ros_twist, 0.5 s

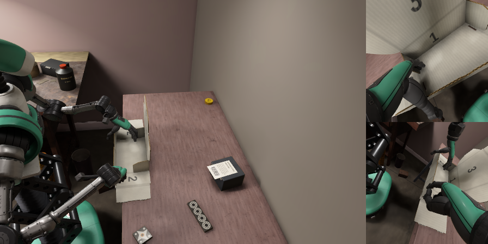R 310 -289 923, 0 -1 -100, 39 92 -1, 0, tips 33 78 94, 29 110 121, 5 40 64, -10 38 58, -22 37 55. L 438 13 885, -19 0 -98, -93 31 18, 96, tips 19 21 118, 21 -115 119, 4 -116 120, -13 -116 117, -28 -113 96. Base. Camera 202 -972 1805, 40 67 -63, 88 -48 6

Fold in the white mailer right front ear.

right_twist: {linear: {x: 0.101, y: 0.021, z: -0.007}, angular: {x: 0.00, y: 0.00, z: 0.01}}
right_gripper: {position: 0.000}
right_thumb: {thumb_x: 0.000, thumb_y: 0.000, thumb_z: 0.000}
right_index: {index_x: 0.001, index_y: -0.002, index_z: 0.002}
right_middle: {middle_x: 0.000, middle_y: 0.000, middle_z: 0.000}
right_ring: {ring_x: 0.000, ring_y: 0.000, ring_z: 0.000}
right_little: {little_x: 0.000, little_y: 0.000, little_z: 0.000}
left_twist: {linear: {x: 0.000, y: 0.000, z: 0.000}, angular: {x: 0.00, y: 0.00, z: 0.00}}
left_gripper: {position: 0.096}
left_thumb: {thumb_x: 0.000, thumb_y: 0.000, thumb_z: 0.000}
left_index: {index_x: 0.000, index_y: 0.000, index_z: 0.000}
left_middle: {middle_x: 0.000, middle_y: 0.000, middle_z: 0.000}
left_ring: {ring_x: 0.000, ring_y: 0.000, ring_z: 0.000}
left_little: {little_x: 0.000, little_y: 0.000, little_z: 0.000}
cmd_vel: {linear: {x: 0.000, y: 0.000}, angular: {z: 0.000}}
